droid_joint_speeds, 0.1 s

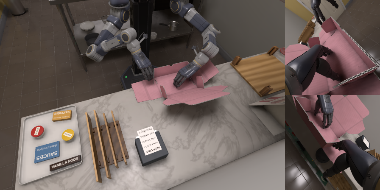R joints 55 58 -64 120 55 -91 20, 444 -166 873, 2 1 -100, 91 42 3, 96, tips 15 -12 123, 21 105 125, 4 106 126, -13 107 122, -28 104 102. L joints 26 72 -67 70 90 -75 -57, 558 45 835, 15 -2 -99, 2 100 -1, 92, tips 13 7 124, 20 -100 126, 4 -100 125, -13 -100 122, -28 -100 105. Torso joints 440. Base. Camera 1029 -406 1567, -52 20 -83, 33 94 3

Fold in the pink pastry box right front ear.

[-0.79, 0.36, 0.06, -0.33, -0.03, -0.45, 0.76, 0.00, 0.000, 0.000, 0.000, 0.000, 0.000, 0.000, 0.000, 0.000, 0.000, 0.000, 0.000, 0.000, 0.000, 0.000, 0.000, 0.00, 0.00, 0.00, 0.00, 0.00, 0.00, 0.00, 0.20, 0.000, 0.000, 0.000, 0.000, 0.000, 0.000, 0.000, 0.000, 0.000, 0.000, 0.000, 0.000, 0.000, 0.000, 0.000, 0.000, 0.000, 0.000, 0.00]
